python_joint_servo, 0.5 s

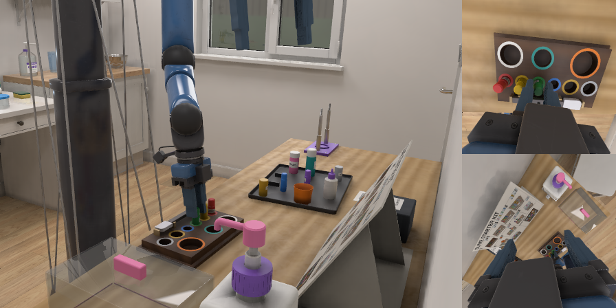R joints -11 60 58 0 -109 33, 731 -84 483, 15 3 -99, -36 -93 -8, 94. L joints -33 5 74 -6 -73 46, 423 20 61, 15 3 -99, 20 -98 0, 24. Torso joints 845. Base. Camera 1193 -606 517, -69 66 -30, 68 73 4
right.servo_j([-0.199, 1.045, 1.012, 0.002, -1.903, 0.574])
right.gripper.move(0.094)
left.servo_j([-0.579, 0.081, 1.294, -0.112, -1.270, 0.805])
left.gripper.move(0.024)
torso.move(0.845)
base.move(0.000, 0.000, 0.000)

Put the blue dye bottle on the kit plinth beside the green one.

right.servo_j([-0.200, 1.046, 1.010, 0.001, -1.902, 0.574])
left.servo_j([-0.446, -0.047, 1.598, -0.095, -1.432, 0.676])
